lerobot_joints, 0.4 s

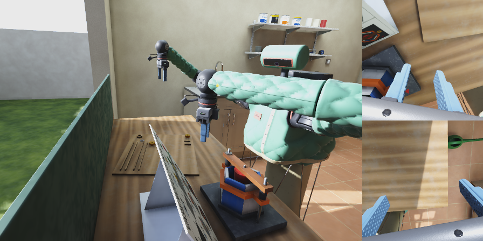R joints 132 80 -101 110 -72 116 -147, 569 -558 1174, 0 0 -100, 0 -100 0, 110. L joints 116 50 -100 121 110 -90 26, 628 177 1044, -1 0 -100, -69 -73 0, 38. Torso joints 530. Camera 991 785 1344, -37 -87 -32, -92 38 3
{"right_j1.pos": 131.7, "right_j2.pos": 80.4, "right_j3.pos": -100.7, "right_j4.pos": 110.1, "right_j5.pos": -72.2, "right_j6.pos": 115.8, "right_j7.pos": -146.8, "right_grip.pos": 100, "left_j1.pos": 116.3, "left_j2.pos": 50.0, "left_j3.pos": -100.1, "left_j4.pos": 120.5, "left_j5.pos": 109.6, "left_j6.pos": -90.3, "left_j7.pos": 25.6, "left_grip.pos": 34, "t1.pos": 530.1}

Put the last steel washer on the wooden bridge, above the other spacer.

{"right_j1.pos": 131.8, "right_j2.pos": 80.4, "right_j3.pos": -100.6, "right_j4.pos": 110.2, "right_j5.pos": -72.1, "right_j6.pos": 115.9, "right_j7.pos": -146.7, "right_grip.pos": 100, "left_j1.pos": 112.4, "left_j2.pos": 39.9, "left_j3.pos": -99.1, "left_j4.pos": 115.3, "left_j5.pos": 107.3, "left_j6.pos": -87.4, "left_j7.pos": 15.6, "left_grip.pos": 34, "t1.pos": 529.7}
